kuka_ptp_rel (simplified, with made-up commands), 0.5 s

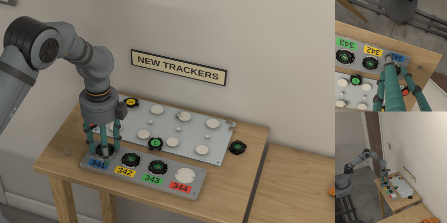R joints -45 59 48 94 -17 48 97, 549 -2 39, -6 -4 -100, -86 50 3, 63. Torso joints 855. Base. Camera -305 -474 1104, 69 23 -69, 33 -94 1

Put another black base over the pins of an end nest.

PTP_REL {A1 0.25, A2 -0.28, A3 1.05, A4 -0.30, A5 0.08, A6 -0.30, A7 -0.15}
GRIP(60.0)
